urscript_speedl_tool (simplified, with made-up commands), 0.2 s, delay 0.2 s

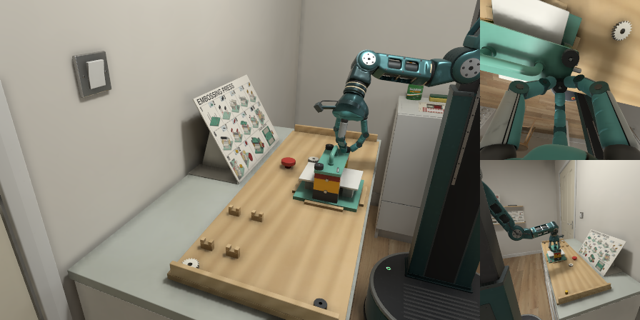R 315 394 946, 1 100 0, 61 0 79, 17, tips 0 -16 152, 14 8 152, -16 9 152. Base. Camera 528, 0 42 91, 100 1 0

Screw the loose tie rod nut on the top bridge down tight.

speedl(in_tool([0.000, 0.000, 0.000, 0.00, 0.00, 0.00]), a=5)
rq_move(216)
set_thumb([0.000, -0.016, -0.001])
set_index([0.015, 0.009, -0.003])
set_middle([-0.009, 0.008, 0.000])
set_base([0.000, 0.000, 0.00])
